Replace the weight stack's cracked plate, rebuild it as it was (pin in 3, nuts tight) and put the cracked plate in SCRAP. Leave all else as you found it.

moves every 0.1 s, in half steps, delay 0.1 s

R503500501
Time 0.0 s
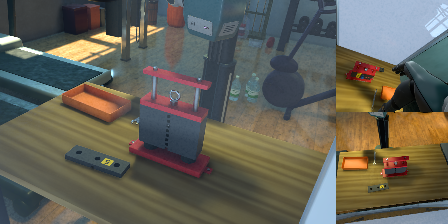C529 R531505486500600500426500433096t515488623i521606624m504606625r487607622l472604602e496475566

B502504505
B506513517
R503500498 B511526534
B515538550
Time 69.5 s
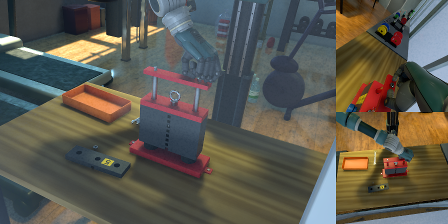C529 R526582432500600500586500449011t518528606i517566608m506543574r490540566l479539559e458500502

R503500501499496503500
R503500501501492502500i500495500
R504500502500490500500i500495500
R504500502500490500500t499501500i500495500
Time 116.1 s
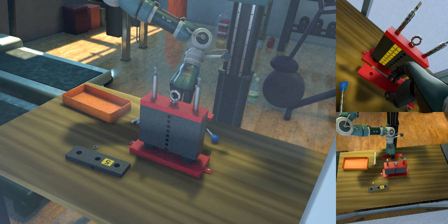C529 R522624470500600500457500410026t515527624i524568625m506568625r490542556l478541551e460539510

R471582502
R484564501
R494544499500500500500
R500526500
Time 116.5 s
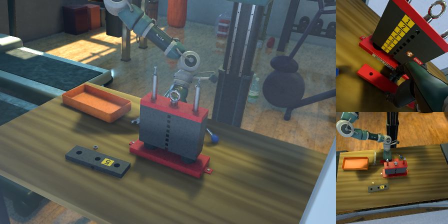C529 R516643471500600500457500410026t515527624i524568625m506568625r490542556l478541551e462548518

R502512499
R503502501
hold
hold
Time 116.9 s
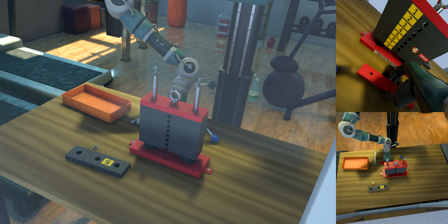C529 R516647471500600500457500410026t515527624i524568625m506568625r490542556l478541551e463550518

R503500501t501517496i499491498m500492498
Rt500502500i500499500m500499500
Rt500499500i500501500m500501500
Rt500499500i500502500m500502500
Rt500499500i500502500m500502500
Rt500498500i500503500m500502500
Rt500491500i500507500m500507500r500499502l500499502
Rt500487500i500512500m500513500r500498506l501498505
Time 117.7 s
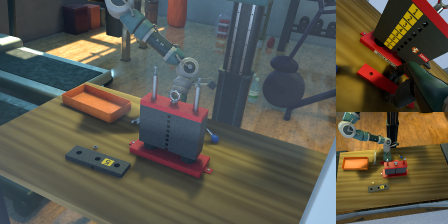C529 R516647471500600500457500410032t515524624i524571625m506571625r490542556l478541551e463550518

Rt500485500i500517500m500516500l500499504
Ri500514500m500513500l501498503
Ri500505500m500509500r500500502l500499504
Ri500499500m500506500r500500502
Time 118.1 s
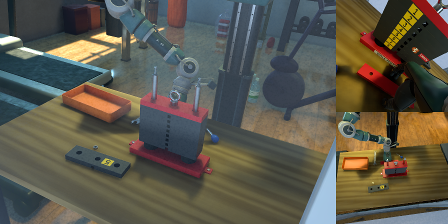C529 R516647471500600500457500410064t515508624i524588626m506586625r490540562l478539555e463550518

R501494502r500500502l500501503
R503480501m501502500r500500502l501500501e492486498
R506466501m500497500r500500502l501500501e489480497
R512456504m500495500e489480497
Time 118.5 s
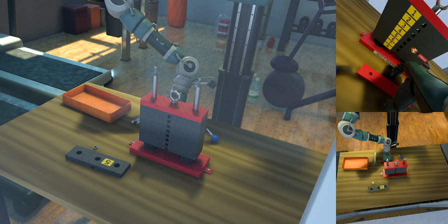C529 R516645471500600500457500410068t515506624i524587626m506592625r490540564l479539559e462549518

R521448508501500502500e491482496
R534434509e495482489
R540418503502500503500e499480479
R540400492501500506500e499476472
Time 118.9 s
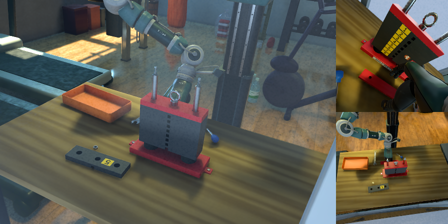C529 R520634472500600500457500410066t515506624i524587626m506587625r490540566l479539560e461545516

R531388478501500506500e495462465
R520382468502500503500e494450464
R509384461502500503500e491442468
R498388456502500503500e490434473
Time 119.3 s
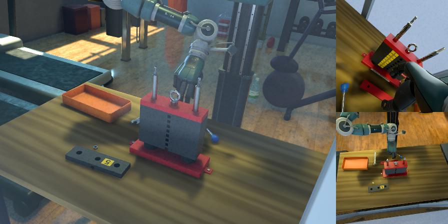C529 R526611468497600501457500410066t515506624i524587626m506587625r490540566l479539560e461538509

R491390449502500503500e489430479
R484392444e487424487
R476398439501498502500
R470404436499500503500
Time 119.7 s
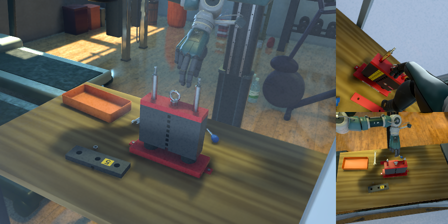C529 R523587457495600503457500410066t515506624i524587626m506587625r490540566l479539560e459523504

R467414440499500503500
R466430446
R470452455
R477474467e494476509
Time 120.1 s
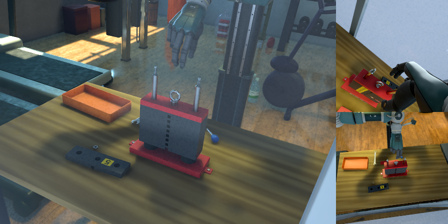C529 R515568443493600503457500410066t515506624i524587626m506587625r490540566l479539560e456510505

R486488481e495488508
R496494493e499494503
Re498500504
R504500502
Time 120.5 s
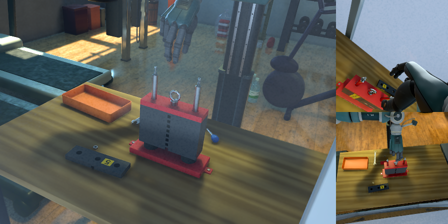C529 R512566439493600503457500410066t515506624i524587626m506587625r490540566l479539560e456508506

hold
hold
hold
hold
R503506501
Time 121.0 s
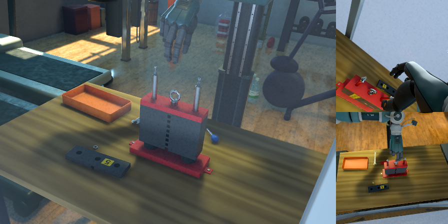C529 R512566440493600503457500410066t515506624i524587626m506587625r490540566l479539560e456508506

R503516501e498516501
R504530502e498532501
R504542502e498546501
R503550501e500550500
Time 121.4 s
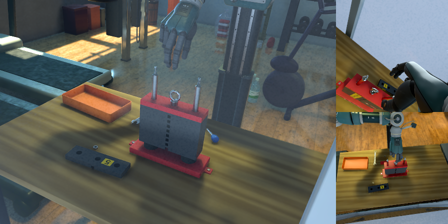C529 R512571440493600503457500410066t515506624i524587626m506587625r490540566l479539560e456512506

R503556501e500554500
R503554501e500552500
R503550501e498548501
R504544502e498548504
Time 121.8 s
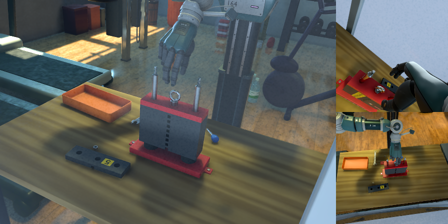C529 R512583440493600503457500410066t515506624i524587626m506587625r490540566l479539560e456523506

R504540502e498546504
R504542502e500542500
R503542501e498544501
R503546501e500546500
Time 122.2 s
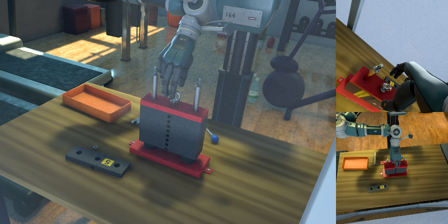C529 R512593440493600503457500410066t515506624i524587626m506587625r490540566l479539560e456535506

R503546501e498546501
R503540501e498544501
R503528501e498538504
R503514501
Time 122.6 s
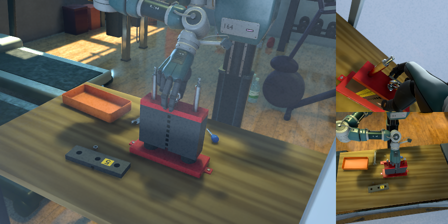C529 R512602440493600503457500410066t515506624i524587626m506587625r490540566l479539560e456544506

hold
hold
hold
hold
R502506503
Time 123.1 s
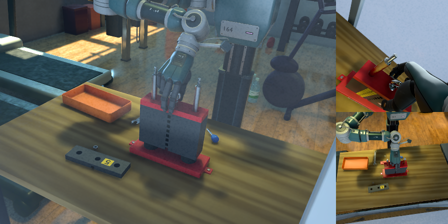C529 R512602439493600503457500410066t515506624i524587626m506587625r490540566l479539560e456545506

R502510503
R503508501502500499500
R503504501
hold
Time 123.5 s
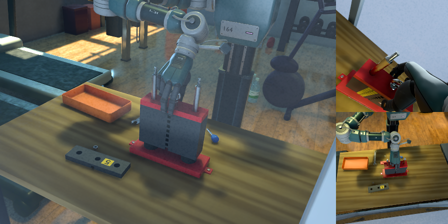C529 R512604440494600504457500410066t515506624i524587626m506587625r490540566l479539560e456545506

hold
Rt500503500i500498500m500497500
Rt500505500i500496500m500495500
Ri500496500m500495500
Rt500505500i500496500m500495500
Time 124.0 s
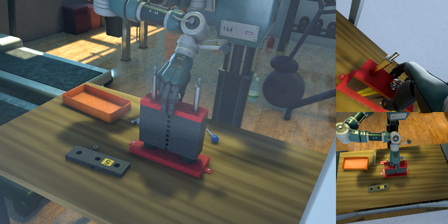C529 R512604440494600504457501410059t515510624i524584626m506584625r490540566l479539560e456546506

Rt500504500i500496500m500499500
Rt500504500i500495500
Rt500504500i500501500m500501500
Rt500505500i500497500m500496500
Rt501517498i499491499m500490498r500500498l500500498
Rt502528494i498484498m500484496r500500497l500500497
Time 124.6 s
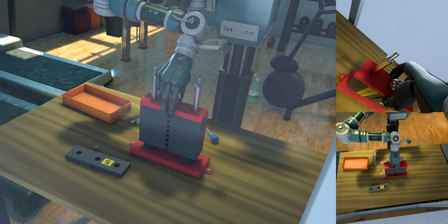C529 R512604440494600504457500410053t515515625i524582626m506582626r490540566l479539560e456546506

Rt502530493i498483498m500484496l501500497
Rt503531492i499482497m499482496r500500497l501501497
Rr500500497
Rl500500498
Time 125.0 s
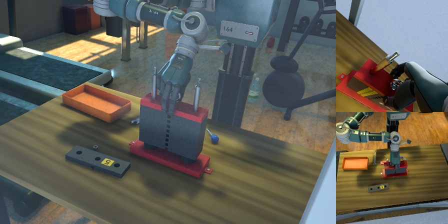C529 R512604440494600504457501410050t515516624i524581625m506581625r491540562l479539556e456546506

Rr500500497l500500498
hold
Rm500483496r499501497l500501498
R503498501
R503492501
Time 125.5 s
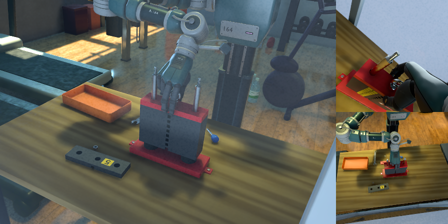C529 R512604440494600504457501410050t515516624i524581625m506581625r490541558l479540553e456546506

R503484501t502531492r500501499l500501499
R503480501e500480500
R504480502
R506482501498500501500r500502499l500501499e503488501
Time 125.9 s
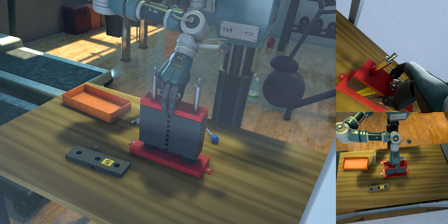C529 R511603440494600504457501410050t515515625i524581625m507581626r490541557l478541552e456544506

hold
hold
R503494501
R503490501
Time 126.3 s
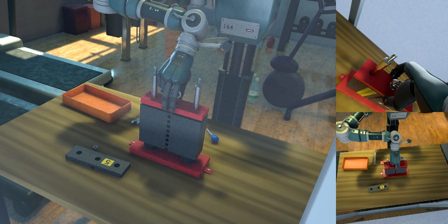C529 R512602440493600504457501410050t515515625i524581625m507580626r490543556l478542551e456543506

R503482501
R503472501e501478502
R503468501e498474504
hold
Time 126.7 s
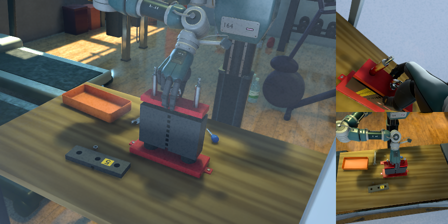C529 R512599440493600504457500410050t515515625i524581625m507580626r490543556l478542551e456540506

R504484502
hold
hold
hold
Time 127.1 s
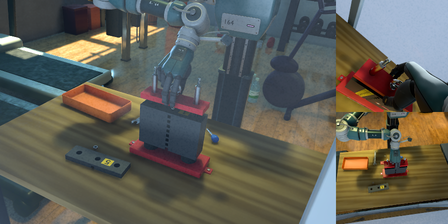C529 R511598440493600504457501410050t515515625i524580625m507580626r490543556l478542551e456540506

hold
R504482500
R503472501
R503468501e501472502
R504478502e502478499
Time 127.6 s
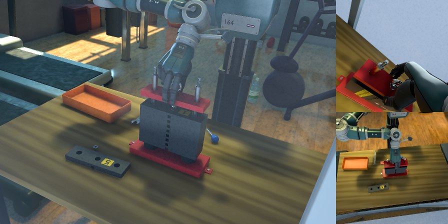C529 R511595440493600504457501410050t515515625i524580625m507580626r490543556l478542551e456539506

Re501488502
hold
Re498496504
hold
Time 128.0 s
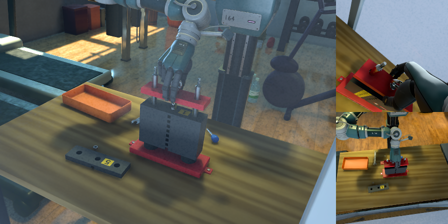C529 R512594440493600504457501410050t515515625i524580625m507580626r490543556l478542551e456536506

hold
R503482501
R504472502e501476502
R504466502e499474503
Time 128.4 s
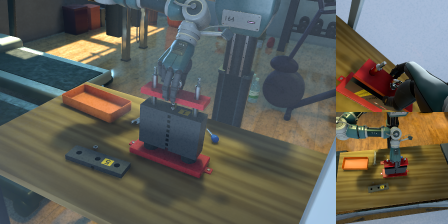C529 R511594440493600504457501410050t515515625i524580625m507580626r490543556l478542551e456536506

R504474500e500478500
hold
hold
hold
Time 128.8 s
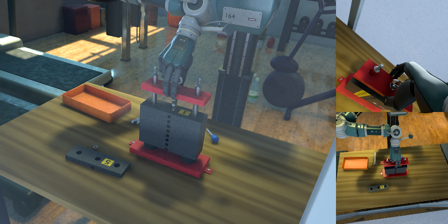C529 R512591440493600504457501410050t515515625i524580625m507580626r490543556l478542551e456533506

hold
hold
R504486502e498494504
R504474502e498482504
R504466502
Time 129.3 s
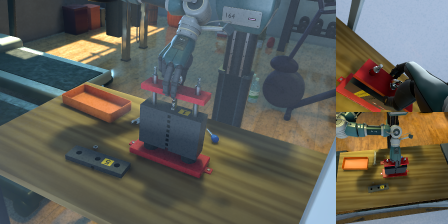C529 R512590440493600504457501410050t515515625i524580625m507580626r490543556l478542551e456532506

R504470502e501474502
hold
hold
hold
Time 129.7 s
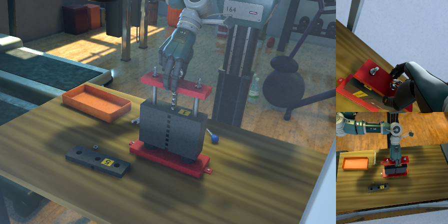C529 R511586440493600503457500410050t515515625i524580625m507580626r490543556l478542551e456528506

hold
hold
R504488500
R504478500
R503468501e501474502
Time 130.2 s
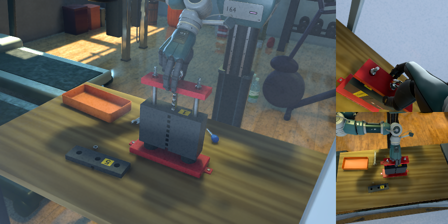C529 R512587440493600504457501410050t515515625i524580625m507580626r490543556l478542551e456528506

R504466502
R504476502
hold
hold
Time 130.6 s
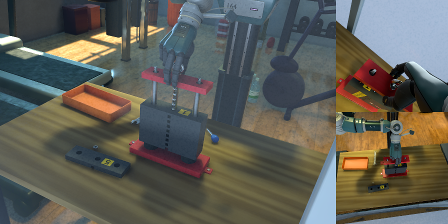C529 R512583440493600504457501410050t515515625i524580625m507580626r490543556l478542551e456525506

hold
hold
R504486502
R504478502e501484502
R503468501e499478503
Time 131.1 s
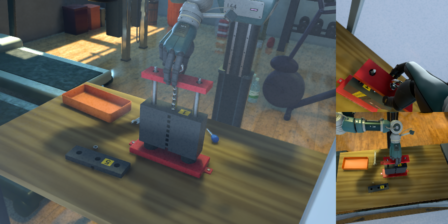C529 R512582440493600504457501410050t515515625i524580625m507580626r490543556l478542551e456525506

R504468500e502476499
hold
hold
Re498494504
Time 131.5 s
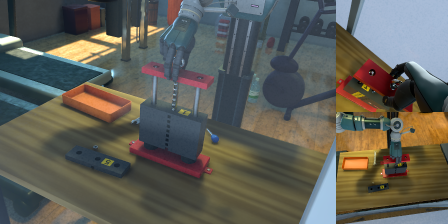C529 R512579440493600504457501410050t515515625i524580625m507580626r490543556l478542551e456521506

hold
hold
hold
R504490502499502503500
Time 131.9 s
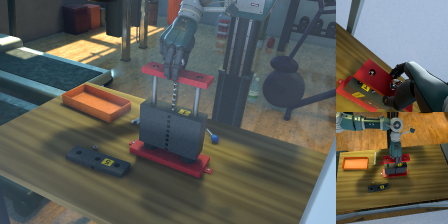C529 R512579440493600504457501410050t515515625i524580625m507580626r490543556l478542551e456521506

hold
hold
hold
R503488501
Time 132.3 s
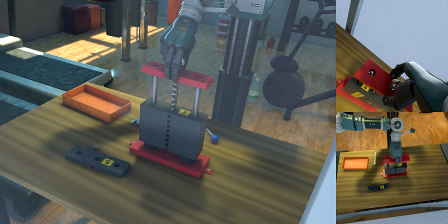C529 R512579440492600504456500410050t515515625i524580625m507580626r490543556l478542551e456521505

R503482501e498490504
R503472501e498482504
R504468502
R504476502
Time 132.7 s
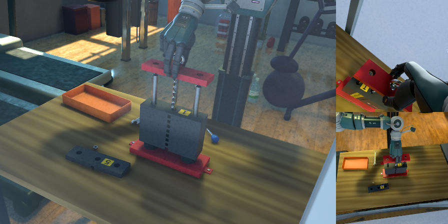C529 R511576440492600504456500410050t515515625i524580625m507580626r490543556l478542551e456519506

hold
hold
R505512504t502516494i499488498m500488497e500496500
R503514501t501509498i499491499
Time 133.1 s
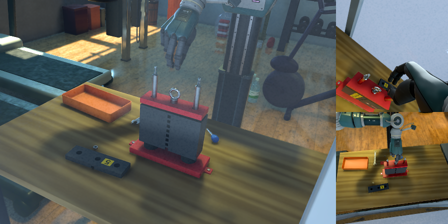C529 R512573440492600503456499410003t517545617i523564623m506564621r490543556l478542551e456517506

R502494499500500500500t500507499i499492499m500492499e498504504
Rt500506499i499493499m499494500
Rt501508497i499491497m499494499
Rt501509496i499490497m500493498
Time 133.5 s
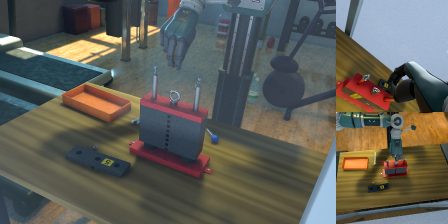C529 R511573439492600503456499410000t517550617i522558623m506555621r490543556l478542551e456518506

Rt501510496i499489497
Rt500507497i499491497m500496499r499501499l500500499
Rt498487507i502502502m500504505r500497510l501497509
Rt497488506i501501502m500503504
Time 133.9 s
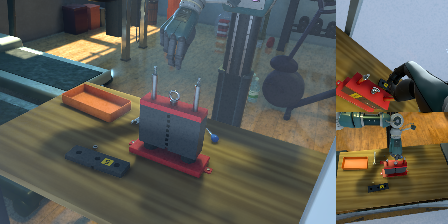C529 R512573439492600503456500410000t517551618i523557624m506553621r490543556l478542551e456518506

Rt498490505i501499502m500501503
Rt499499502i500496501m500497501r500500503
Rt500491500i500504499m500506500
Rt500486500i500513500m500513500
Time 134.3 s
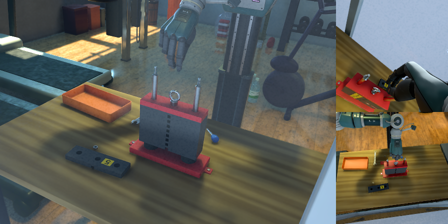C529 R512573440492600503456500410000t515540624i524557627m506554625r490540566l479539560e456518506

Rt500482500i500516500m500516500
Rt500482500i500516499m500518500
Rt500482500i500516499m500518500
Rt500484500i500514499m500516500
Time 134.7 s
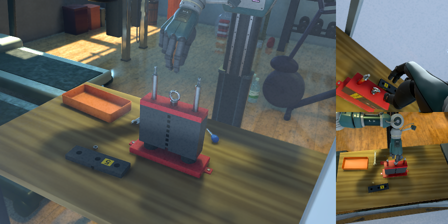C529 R512573440492600503456500410040t515520624i524575625m506574625r490540566l479539560e456518506

Rt500490500
Ri500504500
hold
hold
R503496501
